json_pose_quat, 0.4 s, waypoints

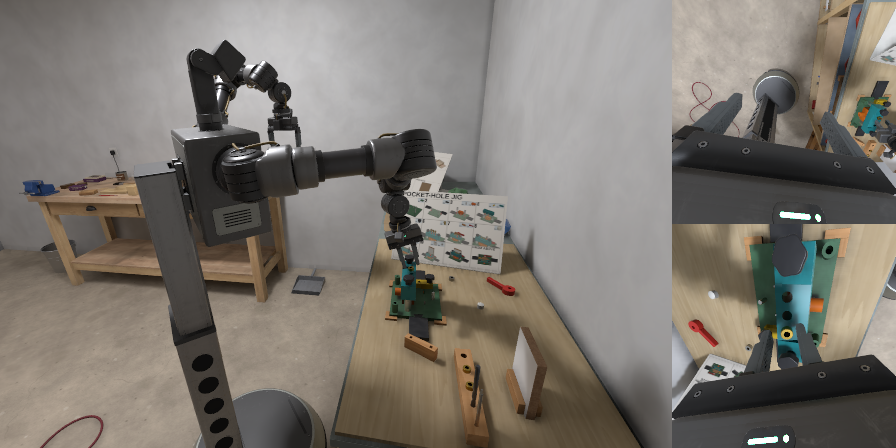R 553 -265 152, 19 -17 -97, -85 47 -25, 33. L 360 261 488, 0 0 -100, 57 -82 0, 110. Base. Camera -112 -998 691, 44 82 -37, 87 -49 -5
{"right": {"position": [0.553, -0.265, 0.152], "rotation": [0.037, -0.499, 0.857, -0.123], "gripper": 0.033}, "left": {"position": [0.360, 0.261, 0.488], "rotation": [0.001, 0.955, 0.298, 0.002], "gripper": 0.110}, "base": [0.000, 0.000, 0.000]}

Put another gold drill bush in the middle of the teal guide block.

{"right": {"position": [0.507, -0.357, 0.227], "rotation": [0.037, -0.367, 0.926, -0.084]}, "left": {"position": [0.359, 0.260, 0.488]}}
